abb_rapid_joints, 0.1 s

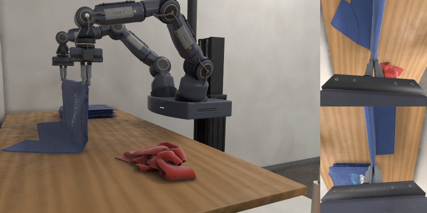R joints 8 44 1 56 -20 78 -93, 601 -331 1050, 0 1 -100, 100 -1 0, 5. L joints 8 44 8 57 -26 79 -87, 604 297 1051, 0 0 -100, -100 1 0, 4. Torso joints 569. Base. Camera 809 1300 1086, -44 -89 -12, -90 45 1
T_ROB_R: MoveAbsJ [7.7,43.9,0.6,55.8,-20.3,78.3,-93.0], vmax, fine, tool0;
T_ROB_R: g_MoveTo 4.7;
T_ROB_L: MoveAbsJ [7.7,44.4,7.9,57.4,-26.0,78.7,-87.4], vmax, fine, tool0;
T_ROB_L: g_MoveTo 4.1;
Set_torso [568.8];
Set_base [0.0,0.0,0.0];

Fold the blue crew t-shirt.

T_ROB_R: g_MoveTo 6.8;
T_ROB_L: MoveAbsJ [7.7,44.4,7.9,57.4,-26.1,78.7,-87.4], vmax, fine, tool0;
T_ROB_L: g_MoveTo 0.7;
Set_base [0.3,0.1,0.0];
